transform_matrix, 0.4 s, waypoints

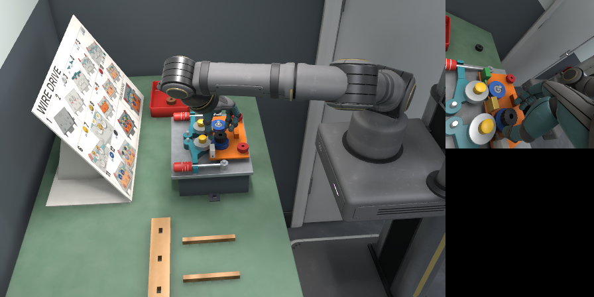R 448 44 951, 0 0 -100, -82 -57 0, 39, tips 12 13 104, 20 65 105, 5 65 105. Base. Camera 507 832 1583, -6 -75 -66, -100 8 0
matrix: 0.574 -0.819 -0.003 0.448 -0.819 -0.574 -0.005 0.044 0.002 0.005 -1.000 0.951; gripper: 0.039; thumb: 0.012 0.013 0.104; index: 0.020 0.065 0.105; middle: 0.005 0.065 0.105
base: 0.000 0.000 0.000

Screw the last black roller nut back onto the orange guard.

matrix: 0.968 -0.249 0.004 0.435 -0.249 -0.968 -0.007 0.014 0.005 0.005 -1.000 0.969; thumb: 0.012 0.014 0.104; middle: 0.006 0.065 0.106
